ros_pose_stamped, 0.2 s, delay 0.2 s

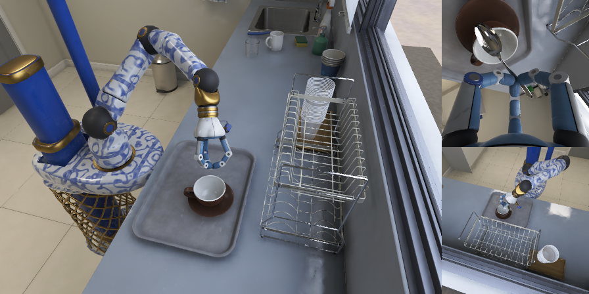R 492 -103 1058, 20 -61 -77, 55 -58 60, 4, tips 0 -11 132, 11 6 132, -6 2 132. Camera 671 -597 1660, -20 68 -70, 97 26 -3
pose: {position: {x: 0.4923, y: -0.1027, z: 1.0575}, orientation: {x: 0.889, y: 0.309, z: -0.007, w: 0.339}}
gripper: {position: 0.0040}
thumb: {thumb_x: 0.0000, thumb_y: -0.0105, thumb_z: 0.1317}
index: {index_x: 0.0113, index_y: 0.0060, index_z: 0.1316}
middle: {middle_x: -0.0064, middle_y: 0.0021, middle_z: 0.1317}

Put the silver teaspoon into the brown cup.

pose: {position: {x: 0.5026, y: -0.1514, z: 1.0653}, orientation: {x: 0.828, y: 0.414, z: -0.010, w: 0.377}}
gripper: {position: 0.0000}
thumb: {thumb_x: 0.0000, thumb_y: -0.0087, thumb_z: 0.1303}
index: {index_x: 0.0073, index_y: 0.0042, index_z: 0.1294}
middle: {middle_x: -0.0026, middle_y: 0.0013, middle_z: 0.1294}
